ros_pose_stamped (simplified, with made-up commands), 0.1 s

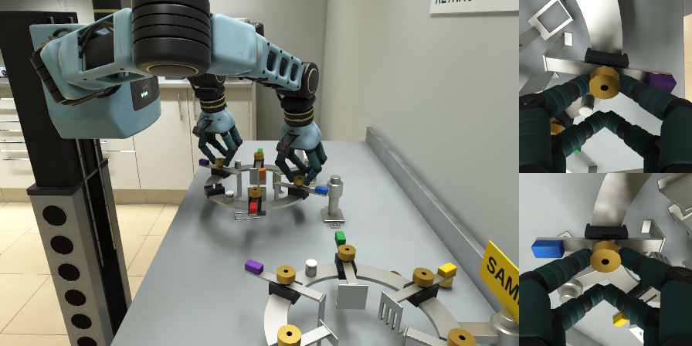R 483 -111 133, 11 21 -97, -88 47 0, 18, tips 18 -17 130, 19 17 131, -19 3 126, -19 -6 127. L 291 3 132, 10 19 -98, -92 38 -2, 18, tips 19 16 130, 19 -18 131, -19 -5 126, -19 4 126. Base. Camera 408 -861 452, -3 92 -39, 100 3 0
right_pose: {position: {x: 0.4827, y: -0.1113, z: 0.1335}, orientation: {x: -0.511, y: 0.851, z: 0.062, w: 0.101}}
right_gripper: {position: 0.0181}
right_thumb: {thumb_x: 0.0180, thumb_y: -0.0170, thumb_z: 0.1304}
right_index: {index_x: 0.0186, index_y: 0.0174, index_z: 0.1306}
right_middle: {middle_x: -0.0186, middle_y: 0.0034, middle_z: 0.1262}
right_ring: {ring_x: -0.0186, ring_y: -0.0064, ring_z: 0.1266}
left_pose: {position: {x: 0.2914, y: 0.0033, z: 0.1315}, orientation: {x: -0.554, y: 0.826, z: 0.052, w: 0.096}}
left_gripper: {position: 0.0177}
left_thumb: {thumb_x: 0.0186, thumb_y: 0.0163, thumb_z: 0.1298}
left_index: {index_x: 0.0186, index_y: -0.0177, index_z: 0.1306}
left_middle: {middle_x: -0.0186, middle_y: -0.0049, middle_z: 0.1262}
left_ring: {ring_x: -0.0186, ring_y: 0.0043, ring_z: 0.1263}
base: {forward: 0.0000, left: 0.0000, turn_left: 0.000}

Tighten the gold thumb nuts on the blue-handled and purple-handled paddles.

right_pose: {position: {x: 0.4885, y: -0.1157, z: 0.1338}, orientation: {x: -0.268, y: 0.956, z: 0.032, w: 0.117}}
right_gripper: {position: 0.0032}
right_thumb: {thumb_x: 0.0187, thumb_y: 0.0086, thumb_z: 0.1177}
right_index: {index_x: 0.0186, index_y: -0.0205, index_z: 0.1073}
right_middle: {middle_x: -0.0186, middle_y: -0.0194, middle_z: 0.1093}
right_ring: {ring_x: -0.0186, ring_y: 0.0173, ring_z: 0.1109}
left_pose: {position: {x: 0.3001, y: -0.0044, z: 0.1311}, orientation: {x: -0.268, y: 0.957, z: 0.020, w: 0.107}}
left_gripper: {position: 0.0031}
left_thumb: {thumb_x: 0.0188, thumb_y: -0.0157, thumb_z: 0.1107}
left_index: {index_x: 0.0176, index_y: 0.0302, index_z: 0.0906}
left_middle: {middle_x: -0.0186, middle_y: 0.0280, middle_z: 0.0979}
left_ring: {ring_x: -0.0186, ring_y: -0.0283, ring_z: 0.0979}
base: {forward: 0.0001, left: -0.0001, turn_left: 0.000}
